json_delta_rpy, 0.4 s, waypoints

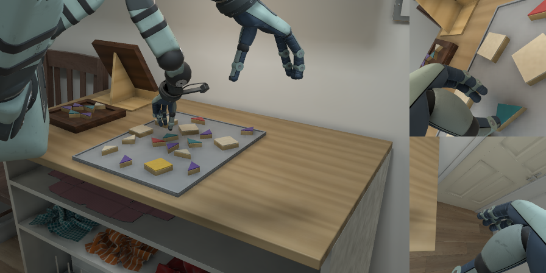R 481 -252 336, 0 0 -100, 100 0 0, 81, tips 13 -10 103, 18 89 104, 3 90 105, -11 90 102. L 436 293 57, 0 1 -100, 27 -96 -1, 30, tips 13 -18 104, 20 -61 105, 5 -61 105, -8 -34 56. Base. Camera 196 -854 499, 28 88 -38, 96 -30 0

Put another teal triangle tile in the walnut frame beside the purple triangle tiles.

{"right": {"position": {"x": -0.4, "y": 0.2, "z": 0.2}}, "left": {"position": {"x": 5.0, "y": -6.7, "z": -4.2}, "rotation": {"roll": 0.1, "pitch": -0.1, "yaw": -2.9}, "grip": 0.38, "thumb": {"thumb_x": 0.2, "thumb_y": 0.3, "thumb_z": -0.1}, "index": {"index_x": 0.0, "index_y": -0.1, "index_z": 0.0}, "middle": {"middle_x": 0.0, "middle_y": -0.3, "middle_z": 0.0}, "ring": {"ring_x": 0.0, "ring_y": 0.0, "ring_z": 0.7}}, "base": {"forward": -0.1, "left": 0.1, "turn_left": 0.0}}
